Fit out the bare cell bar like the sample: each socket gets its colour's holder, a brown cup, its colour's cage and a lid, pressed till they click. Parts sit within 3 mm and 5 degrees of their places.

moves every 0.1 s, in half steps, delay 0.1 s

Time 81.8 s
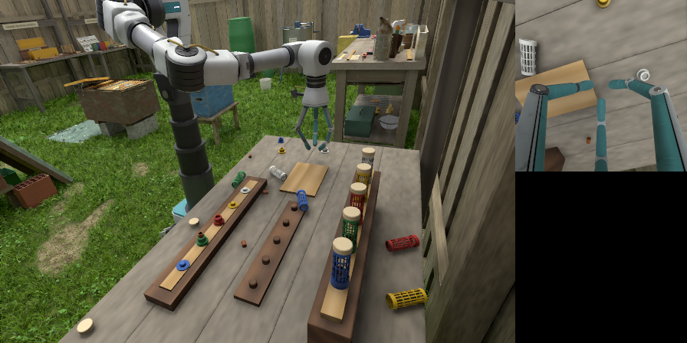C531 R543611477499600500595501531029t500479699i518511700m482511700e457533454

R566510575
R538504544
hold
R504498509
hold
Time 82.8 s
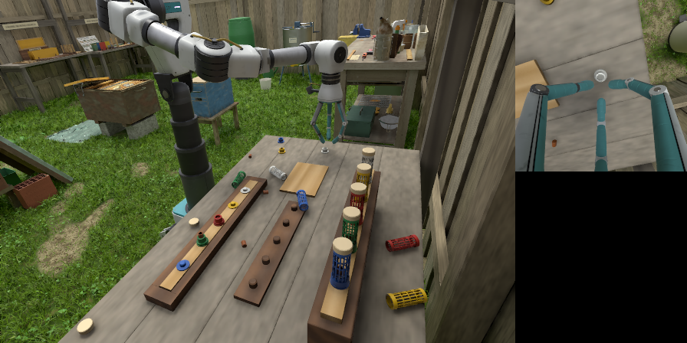C531 R553614489500600500595500531029t500479699i518511700m482511700e464534466

R484550514
R487546510
R493534508t500502501i498498500m503498500
Rt500504501i496497500m505497500
Rt500505500i496497500m505497500
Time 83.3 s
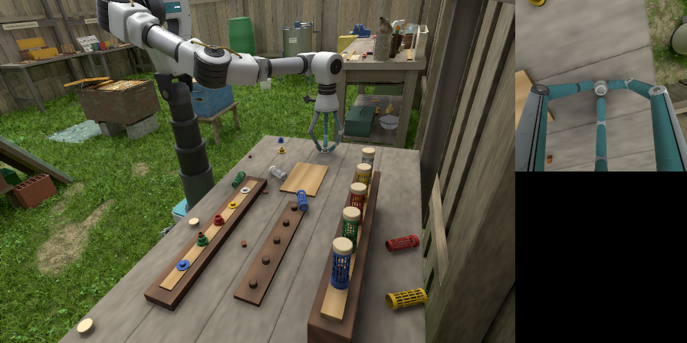C531 R551622491500600500595500531024t500481700i516509700m485509700e463538467

R499502503t500506500i495498500m505497500
Rt500506500i495498500m505497500
Rt500501500i495498500m501499500
Rt500504498i495497498m506496497
Rt500508497i491494496m512493495
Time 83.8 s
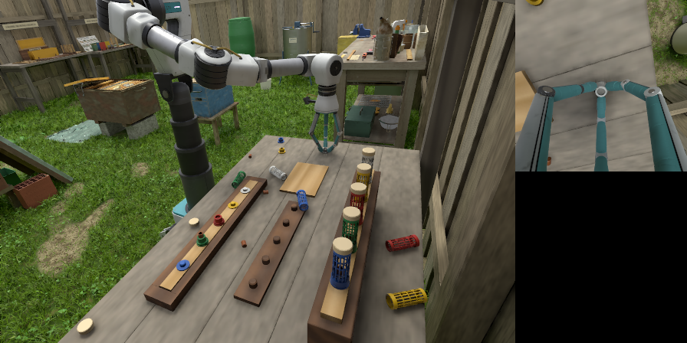C531 R551623491500600500595500531016t500485700i512507700m487508700e463538467

R498498501i492495496m511494496
R498492501m509494497
R495484498
R483468488e488486468
R467452471
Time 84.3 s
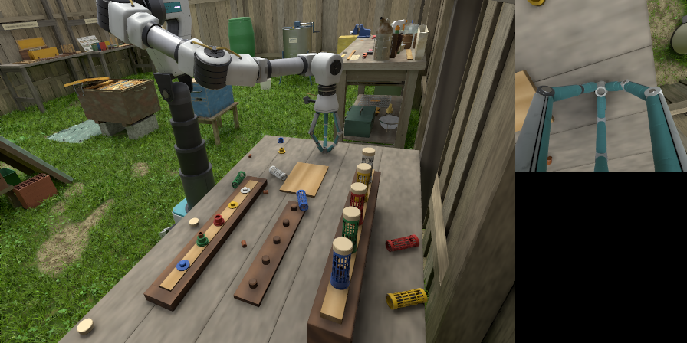C531 R551621490500600500595500531015t500486700i512507699m488507700e462538466

R441438448
R419432425
R403440408
R391454398i492495497m510493496
R384472392t500508497i491494496m511493495e389488393
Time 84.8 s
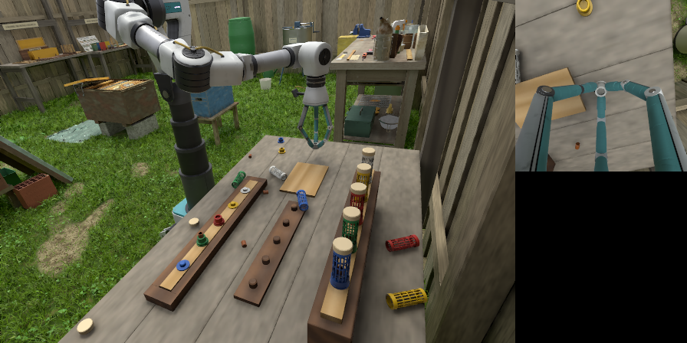C531 R536610476501600499595499531015t500486700i512507699m488507700e449535446

R381484390501500502500t500509497i490493496m513492495
R381492390
R379496391i489494496m512492495
R381498390
R380498388
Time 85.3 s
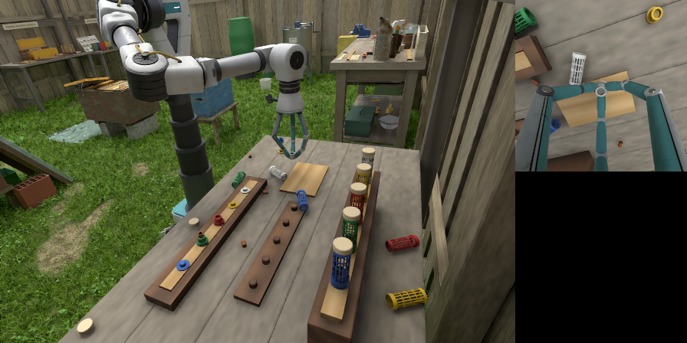C531 R513609454501600500595499531014t500486699i512507699m489507699e424533429

R380496388e370472443
R379496391e369466450
R383496393
R390498399
R411498417
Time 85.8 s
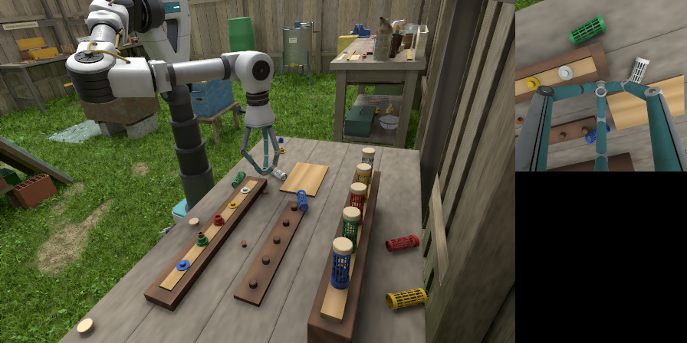C531 R490609433500600500595500531014t500486699i512507699m489507699e399527419

R436498442
R463496468
hold
hold
hold
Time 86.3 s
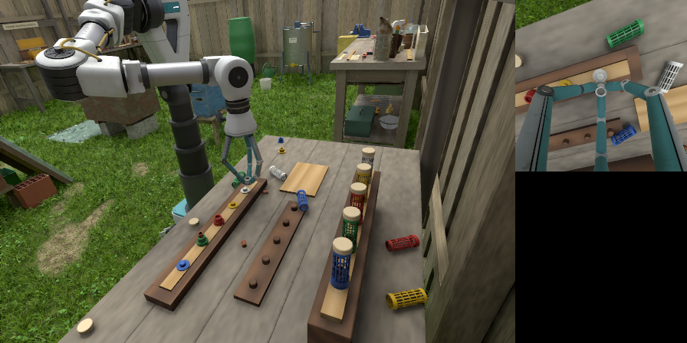C531 R482609425500600500595500531014t500486699i512507699m489507699e391525418

R498498501
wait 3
R494504507
R490510511
R485520516
R485524516
